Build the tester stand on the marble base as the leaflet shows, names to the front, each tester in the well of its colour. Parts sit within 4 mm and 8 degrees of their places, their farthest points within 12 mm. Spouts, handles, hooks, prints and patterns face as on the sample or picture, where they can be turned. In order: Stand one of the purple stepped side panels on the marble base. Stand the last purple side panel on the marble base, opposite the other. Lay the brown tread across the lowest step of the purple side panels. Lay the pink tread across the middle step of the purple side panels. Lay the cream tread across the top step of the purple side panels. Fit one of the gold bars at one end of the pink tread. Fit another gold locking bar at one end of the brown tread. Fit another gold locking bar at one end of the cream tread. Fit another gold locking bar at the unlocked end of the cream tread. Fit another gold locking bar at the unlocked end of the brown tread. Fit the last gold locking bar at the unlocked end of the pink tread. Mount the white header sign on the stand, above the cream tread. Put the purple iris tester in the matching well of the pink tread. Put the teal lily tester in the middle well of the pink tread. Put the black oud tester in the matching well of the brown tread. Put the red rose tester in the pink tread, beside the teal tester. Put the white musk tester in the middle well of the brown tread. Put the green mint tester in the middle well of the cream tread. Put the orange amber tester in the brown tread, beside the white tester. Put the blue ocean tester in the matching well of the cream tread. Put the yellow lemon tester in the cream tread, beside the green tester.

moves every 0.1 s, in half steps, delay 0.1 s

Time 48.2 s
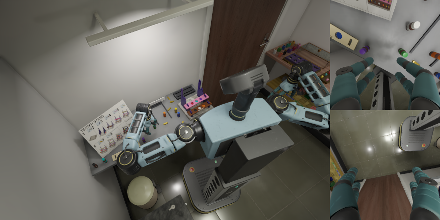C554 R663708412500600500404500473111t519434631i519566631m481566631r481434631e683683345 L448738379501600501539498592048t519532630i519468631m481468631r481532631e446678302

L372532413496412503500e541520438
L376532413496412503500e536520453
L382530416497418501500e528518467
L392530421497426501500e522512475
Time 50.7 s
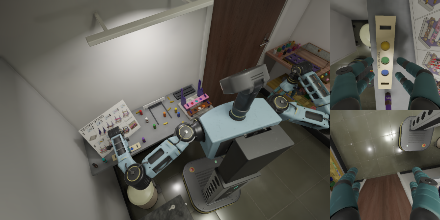C554 R663708412500600500404500473111t519434631i519566631m481566631r481434631e683682345 L413755355500600500455500589048t519532630i519468631m481468631r481532631e453682293

L500522500
hold
Lt500500501
Li500500501
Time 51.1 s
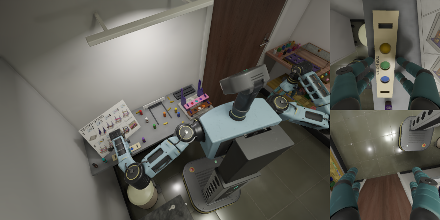C554 R663708412500600500404500473111t519434631i519566631m481566631r481434631e683682345 L413759355500600500455500589048t519532631i519468631m481468631r481532631e453683293

Lt500495501i500505501m500505501r500496501
hold
Lt499495500i500505500m500505500r500495500
Lt499494500i500506500m500505500r500495500
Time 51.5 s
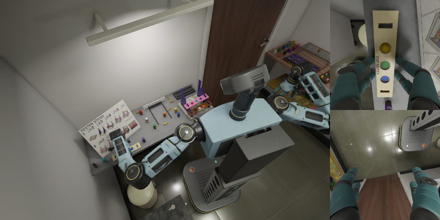C554 R663708412500600500404500473111t519434631i519566631m481566631r481434631e683682345 L413758355500600500455500590042t519528631i519471631m481470631r481529631e453683293

Lt500494500i500506500m500506500r500494500
Lt500499500i500502500m500502500
Lt500497499i500505499m500505499r500496499
Lt500494498i500511497m500511497r500491497
hold
hold
Lm500509498r500491498
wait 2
L502478501
L507450504
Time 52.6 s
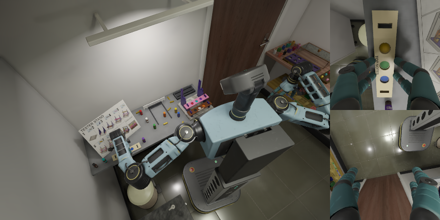C554 R663708412500600500404500473111t519434631i519566631m481566631r481434631e683682345 L413759355500600500455500589037t519526631i519473631m481473631r481526631e453683293

L527418521e507496490
L550400538e501496498
L574402557e495498506
L591412568e484494517
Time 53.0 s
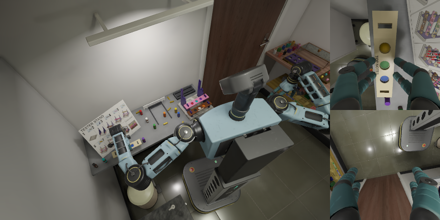C554 R663708412500600500404500474111t519434631i519566631m481566631r481434631e683682345 L418744359500600500455500589037t519526631i519473631m481473631r481526631e454682292

L603426574e476490528
L610436578499500497500e468488540
L613444577e461482557
L616448576499498497500e458480568
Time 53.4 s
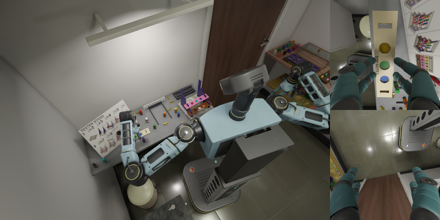C554 R663708412500600500404500473111t519434631i519566631m481566631r481434631e683682345 L437731372499600500455500589037t519526631i519473631m481473631r481526631e448680299

L619450574
L622452573501498498500
L624452569
L627452568
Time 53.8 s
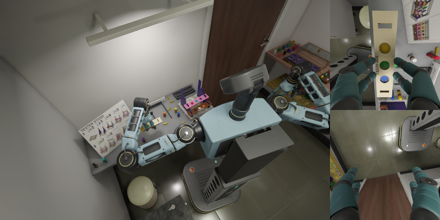C554 R663708412500600500404500473111t519434631i519566631m481566631r481434631e683682345 L458722386499600500454500589037t519526631i519473631m481473631r481526631e441673314

L627452564501498498500
L629454560
L630456559e506434636
L631458560499498497500e522428640
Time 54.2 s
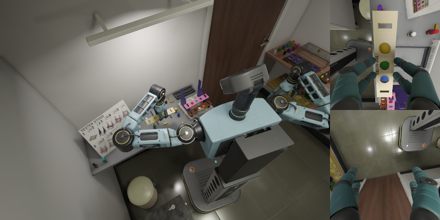C554 R663708412500600500404500473111t519434631i519566631m481566631r481434631e683682345 L480714398499600500453500588037t519526631i519473631m481473631r481526631e438662338

L629464565e538430639
L628472569501496498500
L624482578
L619494587502498496500
